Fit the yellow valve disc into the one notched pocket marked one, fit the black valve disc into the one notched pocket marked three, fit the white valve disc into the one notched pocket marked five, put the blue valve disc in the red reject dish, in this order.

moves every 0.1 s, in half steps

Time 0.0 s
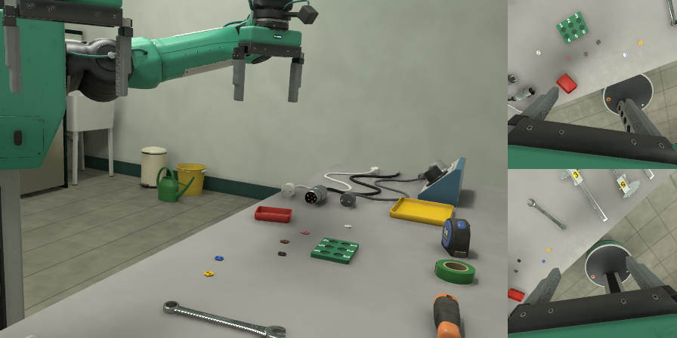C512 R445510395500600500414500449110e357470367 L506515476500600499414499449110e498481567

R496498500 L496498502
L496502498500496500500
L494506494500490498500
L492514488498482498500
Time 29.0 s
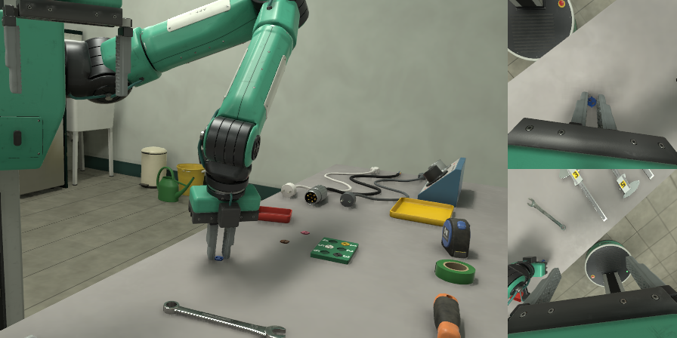C512 R445510395500600500414500449110e357470367 L487582447492597524595501531016e510467501

hold
L498484504
L503466514
L514460541
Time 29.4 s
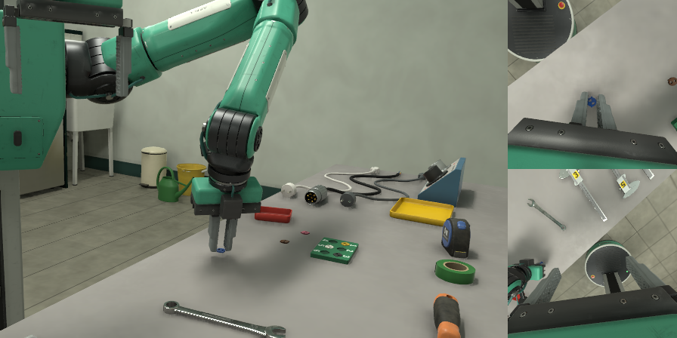C512 R445511395500600500414500449110e357470367 L488578449492597524595500530016e509465504

L525464571e504508600
L534476591
L538490597
L534498589
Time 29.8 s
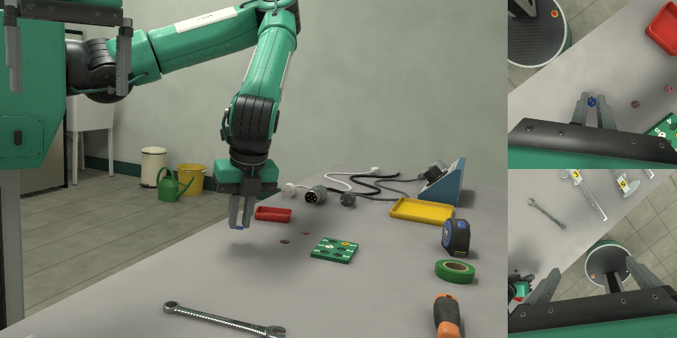C512 R445510395500600500414500449110e357470367 L496574468492597523595501531016e510469530

L527498577e488552605
L525498575e481532585
L527498579e470476551
L531496581e463440532
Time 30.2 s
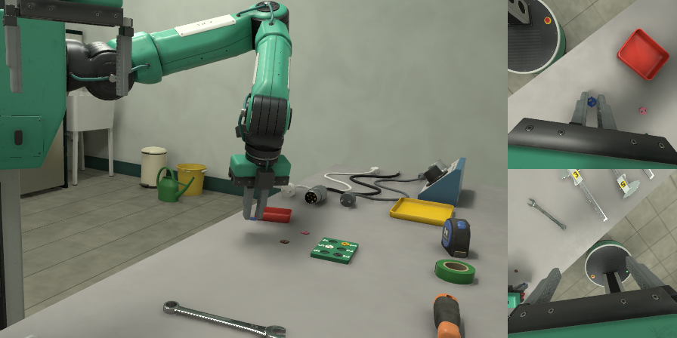C512 R445510395500600500414500449110e357470367 L503574483492597523595501530016e505473549

L534494589502500500500e457434530
L536496597
L536498595
L531498585
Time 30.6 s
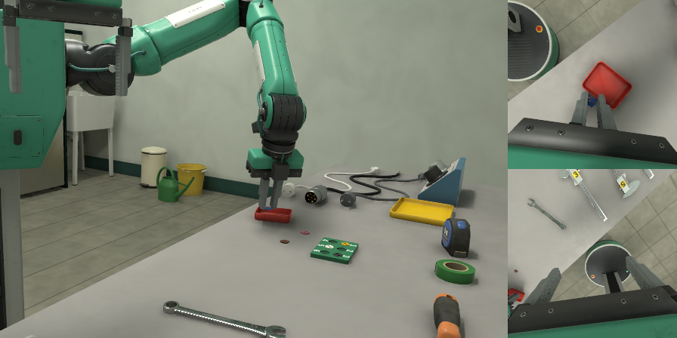C512 R445510395500600500414500449110e357470367 L511574503492597523595501530016e495459556

L522500561
L511502536
L505502516
hold
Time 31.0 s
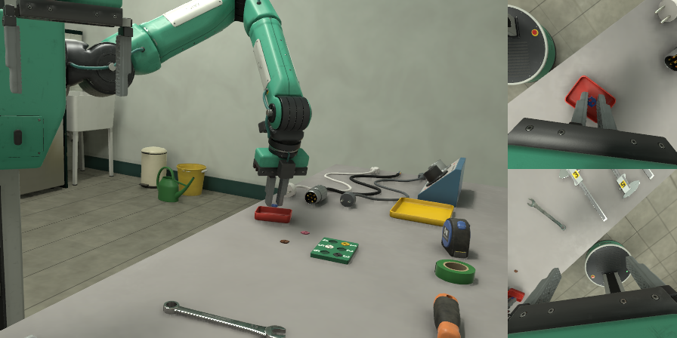C512 R445510395500600500414500449110e357470367 L514575510492597524595501530016e491456558

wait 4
L496498500
hold
hold
L498498494
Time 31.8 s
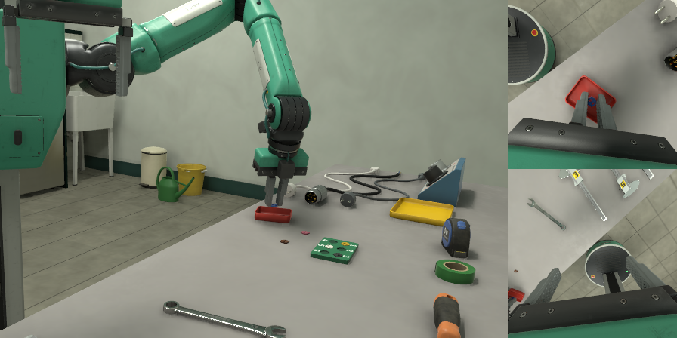C512 R445510395500600500414500449110e357470367 L514575510492597524595500530016e491456558

L500500488
L500508490
L498518498
L498520500
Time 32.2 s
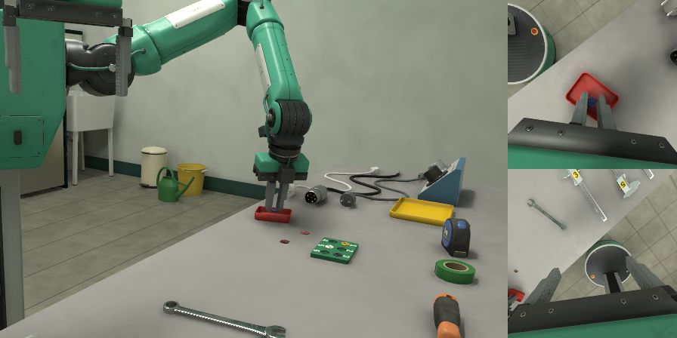C512 R445510395500600500414500449110e357470367 L514578508492597524595501530016e494458557

L498520500
L496514500
L496508502
L498502502
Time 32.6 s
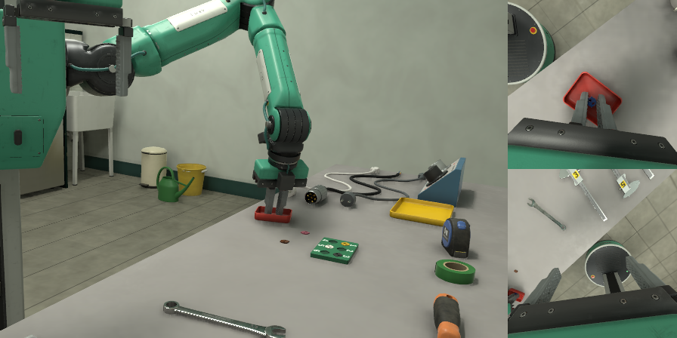C512 R445510395500600500414500449110e357470367 L514581508492597524595501530016e495461557

hold
L498498500
hold
L498498500500500500506
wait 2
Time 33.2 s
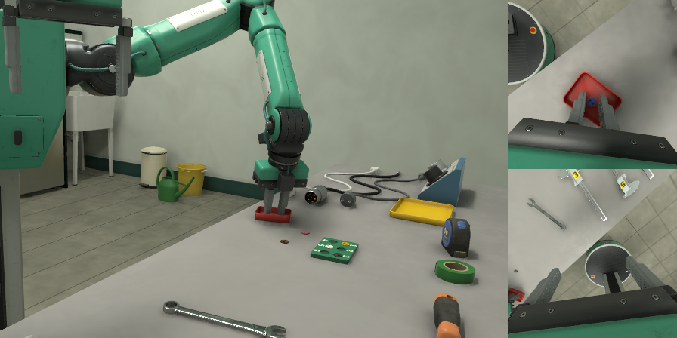C512 R445510395500600500414500449110e357470367 L514581508492597524595501530022e496461557

hold
L498496502
L498484502
L496468500
L496446500
